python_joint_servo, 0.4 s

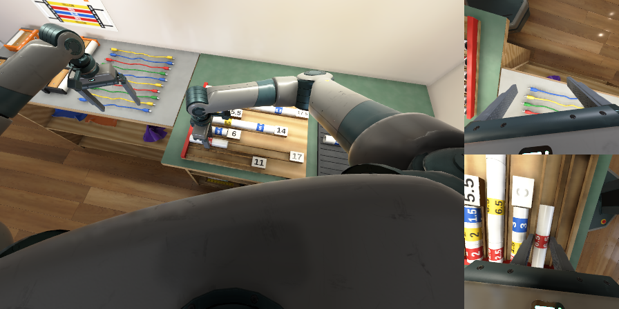R joints 57 15 -88 102 57 -90 19, 476 15 836, 0 0 -100, -92 39 0, 42. L joints 62 45 -66 88 70 -92 39, 648 330 947, 0 0 -100, 0 100 0, 128. Torso joints 833. Base. Head -12 68. Camera 113 -10 1533, 37 -8 -93, -21 -98 0
right.servo_j([0.988, 0.263, -1.540, 1.776, 0.994, -1.566, 0.336])
right.gripper.move(0.042)
left.servo_j([1.080, 0.777, -1.158, 1.543, 1.225, -1.611, 0.688])
left.gripper.move(0.128)
torso.move(0.833)
base.move(0.000, 0.000, 0.000)
head.move(-0.210, 1.179)

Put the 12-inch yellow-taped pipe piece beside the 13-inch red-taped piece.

right.servo_j([1.008, 0.269, -1.525, 1.807, 1.018, -1.594, 0.350])
head.move(-0.207, 1.179)
